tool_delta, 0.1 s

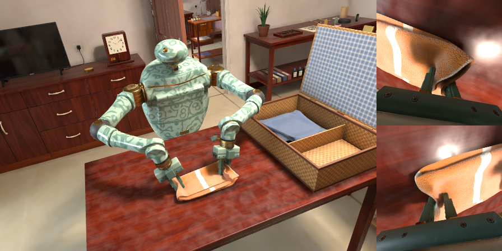R -122 793 831, 35 93 -9, 89 -30 35, 20. L 77 795 905, -17 94 -30, 89 28 36, 22. Base. Camera 1596, -5 51 86, 99 10 0

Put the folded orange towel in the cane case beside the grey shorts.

R500505501500500500490 L500496502500501500490 B500500500
